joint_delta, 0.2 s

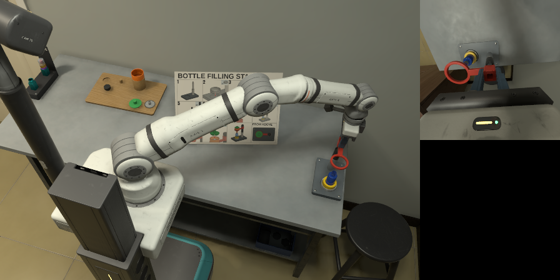R joints 57 61 50 1 69 -149, 453 -611 187, 1 1 -100, 100 3 1, 25. Torso joints 579. Base. Camera -490 -409 1246, 59 19 -78, 31 -95 1

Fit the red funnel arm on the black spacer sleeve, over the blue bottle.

R500504502500493499494 B500500500
